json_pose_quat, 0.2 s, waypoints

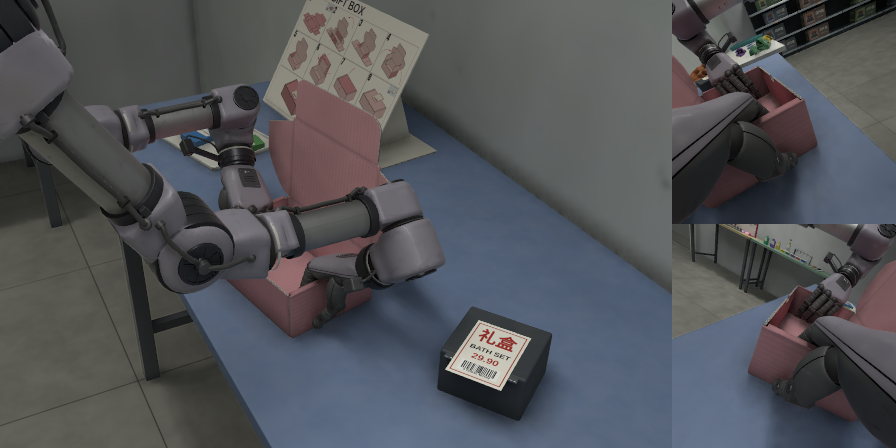R 432 -109 20, -28 13 -95, -12 98 17, 5, tips 15 38 123, 21 58 126, 5 58 125, -12 57 121, -32 64 109. L 405 124 20, -29 -15 -94, 3 99 -17, 4, tips 18 -40 123, 22 -60 126, 5 -58 125, -12 -56 121, -30 -57 109. Base. Camera -36 -938 802, 44 72 -54, 85 -52 0
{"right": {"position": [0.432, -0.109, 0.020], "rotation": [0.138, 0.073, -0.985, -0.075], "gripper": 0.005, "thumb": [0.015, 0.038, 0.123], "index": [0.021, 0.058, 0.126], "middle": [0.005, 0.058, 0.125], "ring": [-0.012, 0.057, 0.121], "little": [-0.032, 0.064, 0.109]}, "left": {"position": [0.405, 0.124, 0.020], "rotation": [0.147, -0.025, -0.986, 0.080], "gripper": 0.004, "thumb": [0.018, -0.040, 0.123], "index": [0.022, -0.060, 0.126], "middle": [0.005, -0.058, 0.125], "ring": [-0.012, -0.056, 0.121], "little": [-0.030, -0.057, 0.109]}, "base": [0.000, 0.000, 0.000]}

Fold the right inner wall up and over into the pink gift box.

{"right": {"position": [0.427, -0.110, 0.005], "rotation": [0.173, 0.065, -0.980, -0.070], "gripper": 0.000, "thumb": [0.017, 0.046, 0.120], "index": [0.021, 0.051, 0.123], "middle": [0.005, 0.055, 0.123], "ring": [-0.012, 0.056, 0.121], "little": [-0.031, 0.064, 0.109]}, "left": {"position": [0.403, 0.125, 0.007], "rotation": [0.174, -0.022, -0.981, 0.077], "gripper": 0.000, "thumb": [0.016, -0.049, 0.120], "index": [0.021, -0.051, 0.123], "middle": [0.005, -0.056, 0.124], "ring": [-0.012, -0.055, 0.120]}}
